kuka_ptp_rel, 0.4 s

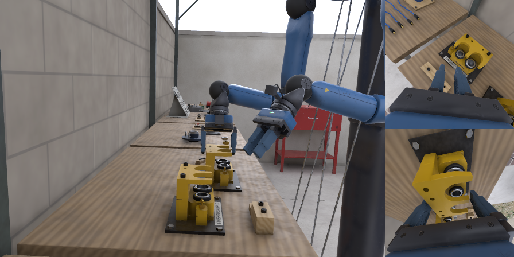R joints -6 -2 104 23 -90 -63, 450 -85 106, 14 41 -90, -95 32 0, 94. L joints -10 -17 121 -21 -64 -151, 474 220 172, 68 21 -71, 29 -96 -1, 25. Torso joints 831. Base. Camera 865 967 348, -29 -95 -15, -96 29 3

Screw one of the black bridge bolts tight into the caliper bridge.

R: PTP_REL {A1 1.69, A2 -0.42, A3 6.00, A4 -0.59, A5 -3.99, A6 1.30}
L: PTP_REL {A1 2.48, A2 2.45, A3 -1.14, A4 4.09, A5 -5.75, A6 14.47}
